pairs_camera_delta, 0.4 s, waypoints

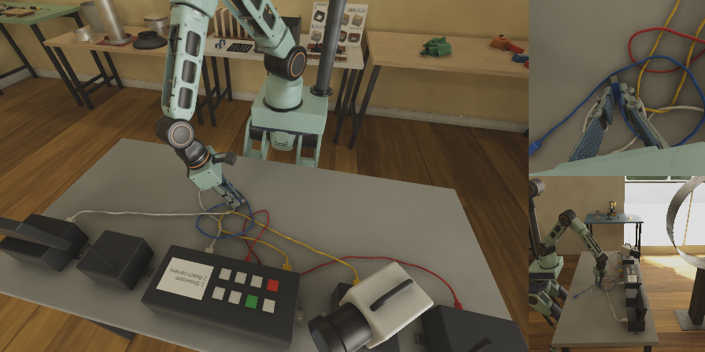R -95 69 723, 37 60 71, 15 72 -68, 14. Base. Camera 1398, 0 -70 -72

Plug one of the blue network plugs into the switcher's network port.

position x=-10 y=-19 z=-25 rotation rx=+0.0 ry=+7.9 rz=+8.1 grip=-14 | base forward=+0 left=+0 turn_left=+0.0
